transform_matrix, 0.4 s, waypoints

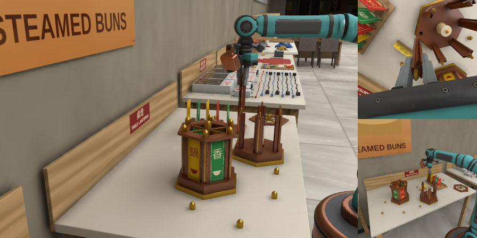R 647 163 297, 0 -1 -100, -88 48 0, 17. Camera 417 1602 580, 32 -90 -29, -94 -33 0
matrix: -0.484 -0.875 0.000 0.647 -0.875 0.484 -0.007 0.163 0.006 -0.003 -1.000 0.297; gripper: 0.017

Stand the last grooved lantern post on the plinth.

matrix: -0.439 -0.898 0.000 0.632 -0.898 0.439 -0.002 0.175 0.002 -0.001 -1.000 0.248; gripper: 0.000
